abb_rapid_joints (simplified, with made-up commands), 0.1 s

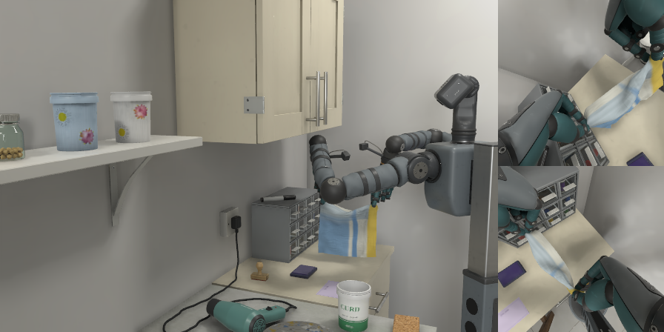R joints 103 -18 -85 99 88 -86 147, 226 220 218, -37 42 -83, 81 -29 -51, 0, tips 16 36 124, 17 51 125, 6 45 63, -10 43 56, -22 42 51. L joints 4 75 22 112 94 -96 -31, 342 356 219, -8 22 -97, -63 75 22, 0, tips 16 -37 125, 17 -50 125, 6 -45 63, -10 -43 56, -22 -42 51. Torso joints 732. Camera -1285 1165 621, 94 -30 -15, -31 -95 -1
T_ROB_R: MoveAbsJ [102.6,-17.8,-84.8,99.3,87.7,-86.0,146.9], v10, fine, tool0;
T_ROB_R: g_MoveTo 0.0;
T_ROB_R: Set_thumb [16.2,36.1,124.4];
T_ROB_R: Set_index [16.9,51.0,125.5];
T_ROB_R: Set_middle [6.2,44.8,62.7];
T_ROB_R: Set_ring [-10.2,42.9,56.1];
T_ROB_R: Set_little [-22.0,42.0,50.9];
T_ROB_L: MoveAbsJ [3.7,75.4,22.0,112.1,94.0,-96.1,-30.8], v10, fine, tool0;
T_ROB_L: g_MoveTo 0.0;
T_ROB_L: Set_thumb [16.2,-37.2,125.2];
T_ROB_L: Set_index [16.8,-50.3,125.3];
T_ROB_L: Set_middle [6.4,-44.8,62.7];
T_ROB_L: Set_ring [-10.1,-42.9,55.9];
T_ROB_L: Set_little [-22.1,-42.1,50.7];
Set_torso [731.7];

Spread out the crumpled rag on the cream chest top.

T_ROB_R: Set_thumb [16.1,45.7,121.6];
T_ROB_R: Set_index [18.6,40.5,121.6];
T_ROB_R: Set_middle [6.2,44.8,62.6];
T_ROB_R: Set_ring [-10.4,43.2,56.0];
T_ROB_R: Set_little [-21.6,42.0,50.9];
T_ROB_L: Set_thumb [15.7,-50.3,121.0];
T_ROB_L: Set_index [18.8,-38.5,121.3];
T_ROB_L: Set_middle [6.4,-44.6,63.3];
T_ROB_L: Set_ring [-10.2,-42.8,55.4];
T_ROB_L: Set_little [-21.4,-41.4,51.2];
